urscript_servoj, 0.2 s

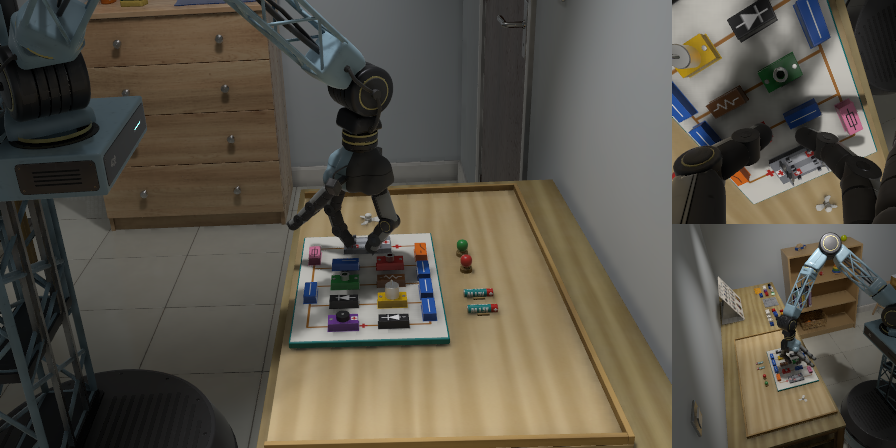R joints 56 49 52 116 -54 46 -117, 611 -152 87, -4 3 -100, -83 56 5, 25, tips 0 -25 176, 30 122 159, 0 23 178, -30 124 158. Torso joints 488. Base. Camera 578 -1379 708, -1 90 -43, 100 -2 -6
servoj([0.9720, 0.8614, 0.9014, 2.0191, -0.9340, 0.8079, -2.0473])
rq_move(214)
set_thumb([0.000, -0.025, 0.176])
set_index([0.030, 0.122, 0.159])
set_middle([0.000, 0.023, 0.178])
set_ring([-0.030, 0.124, 0.158])
set_torso([0.488])
set_base([0.000, 0.000, 0.0000])

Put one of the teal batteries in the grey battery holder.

servoj([0.9099, 0.8850, 0.8349, 1.8813, -0.8692, 0.8197, -1.8565])
rq_move(213)
set_index([0.030, 0.125, 0.156])
set_ring([-0.030, 0.125, 0.157])
set_base([0.000, 0.000, -0.0003])
